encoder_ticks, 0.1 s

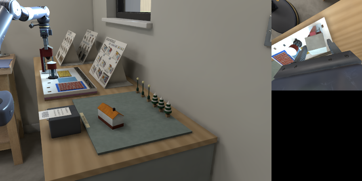R joints -59 57 30 0 93 68, 381 541 215, 0 0 -100, 15 99 0, 71. Torso joints 512. Base. Camera 303 -1121 452, 39 86 -33, 91 -40 1
1374,2697,2387,2047,3106,2822,71,512,0,0,2048

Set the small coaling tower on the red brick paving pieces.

1374,2698,2396,2047,3095,2822,71,512,0,0,2048
